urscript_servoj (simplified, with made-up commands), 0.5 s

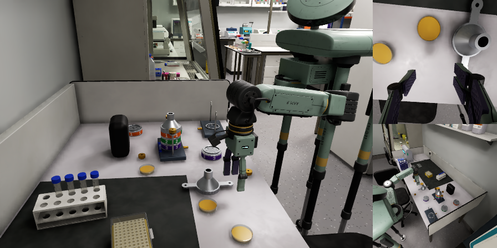R joints -84 104 83 81 77 100 6, 647 384 886, -1 -1 -100, -8 -100 1, 69. Torso joints 554. Base. Camera 957 965 1312, -25 -89 -38, -97 26 1
servoj([-1.4682, 1.8178, 1.4401, 1.4061, 1.3354, 1.7444, 0.1062])
rq_move(108)
set_torso([0.554])
set_base([0.000, 0.000, 0.0000])

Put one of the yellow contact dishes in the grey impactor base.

servoj([-1.2664, 1.7745, 1.5352, 0.8440, 1.4405, 1.7339, 0.4889])
set_base([0.000, 0.000, -0.0001])
